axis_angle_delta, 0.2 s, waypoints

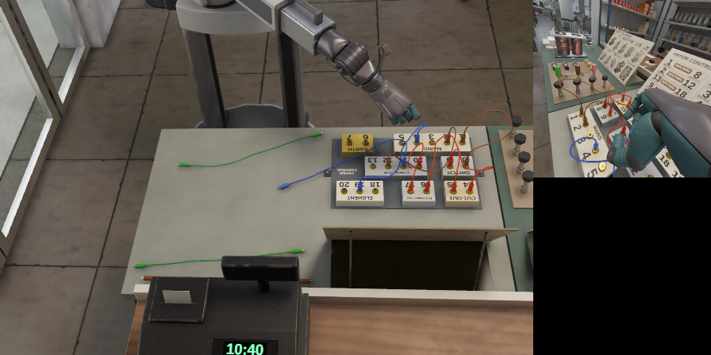R 479 590 170, -26 35 -90, 76 65 4, 13, tips 17 25 104, 17 70 105, 6 36 87, -8 31 78, -18 32 71. Base. Camera 1809 494 1484, -63 -15 -76, -13 99 -9

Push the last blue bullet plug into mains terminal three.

position: 1.8 -4.6 -0.6; rotation: -0.76 -0.60 -0.27 9.4; gripper: 1.3; thumb: 0.0 0.0 0.0; index: 0.0 0.0 0.0; middle: 0.0 0.0 0.0; ring: 0.0 0.0 -0.1; little: 0.0 0.0 0.1
base: 0.0 0.0 0.0
